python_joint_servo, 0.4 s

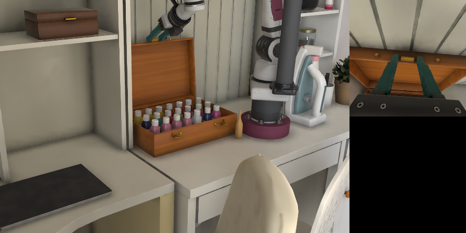R joints -30 2 125 -88 70 -82, 387 -4 306, 58 -59 -55, -71 -70 0, 40. Camera 111 1428 564, 13 -93 -35, -99 -15 2
arm.servo_j([-0.519, 0.040, 2.190, -1.542, 1.219, -1.427])
arm.gripper.move(0.040)

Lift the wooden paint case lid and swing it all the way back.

arm.servo_j([-0.612, 0.011, 2.183, -1.528, 1.333, -1.463])
arm.gripper.move(0.061)
